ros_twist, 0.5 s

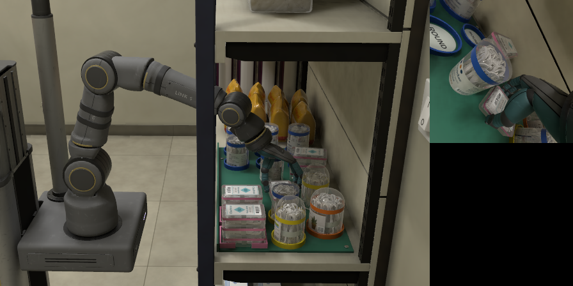R 529 -96 17, 2 -17 -98, 100 10 0, 50, tips 13 9 104, 18 71 105, 3 71 105. Base. Camera 399 -1247 631, -2 92 -40, 100 2 0

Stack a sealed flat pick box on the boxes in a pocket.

twist: {linear: {x: -0.023, y: 0.004, z: 0.075}, angular: {x: -0.02, y: 0.01, z: -0.34}}
gripper: {position: 0.035}
thumb: {thumb_x: 0.000, thumb_y: 0.003, thumb_z: 0.000}
index: {index_x: 0.000, index_y: 0.000, index_z: 0.000}
middle: {middle_x: 0.000, middle_y: 0.000, middle_z: 0.000}
cmd_vel: {linear: {x: 0.000, y: 0.000}, angular: {z: 0.000}}
